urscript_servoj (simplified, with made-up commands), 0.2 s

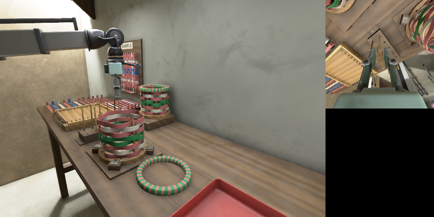R joints 19 96 119 119 0 -96 17, 707 -225 182, 0 0 -100, -59 -81 0, 20. Torso joints 649. Base. Camera 364 -893 327, 65 71 -28, 74 -67 0
servoj([0.3298, 1.6715, 0.119, 0.119, -0.0001, -1.6693, 0.2976])
rq_move(202)
set_torso([0.649])
set_base([0.000, 0.000, 0.0000])

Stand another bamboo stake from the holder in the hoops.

servoj([0.3301, 1.6593, 0.119, 0.119, 0.0009, -1.6572, 0.2963])
